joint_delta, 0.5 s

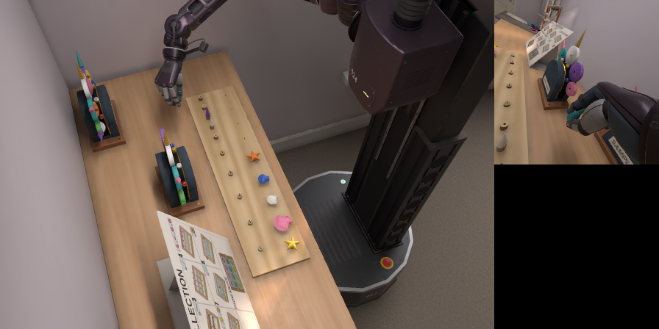R joints 76 63 -104 74 -24 41 106, 521 -272 139, 0 34 -94, 68 69 25, 6, tips 12 28 105, 21 46 106, 6 46 105, -9 35 49, -18 35 45. Torso joints 695. Base. Camera 641 646 1215, -18 -51 -84, -94 34 0

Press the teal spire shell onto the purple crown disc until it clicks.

R480402592404632558529494t503508498i498495499m500497499r500500500l500500500 B500500500
